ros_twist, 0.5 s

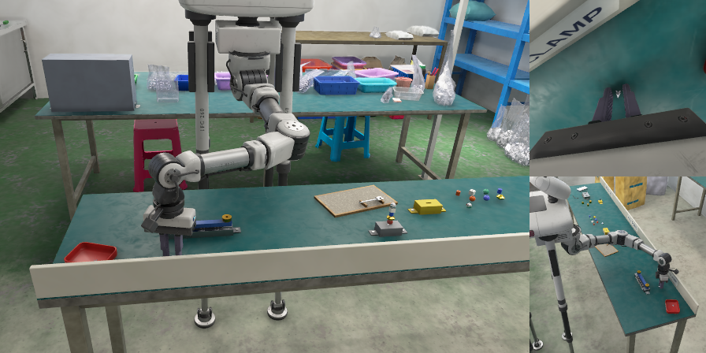R 770 -240 865, 1 0 -100, -23 -97 0, 19. Base. Camera 1636 -167 1502, -88 15 -44, 15 99 4

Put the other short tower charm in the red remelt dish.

twist: {linear: {x: 0.000, y: 0.000, z: 0.000}, angular: {x: 0.00, y: 0.00, z: 0.00}}
gripper: {position: 0.007}
cmd_vel: {linear: {x: 0.000, y: 0.000}, angular: {z: 0.000}}
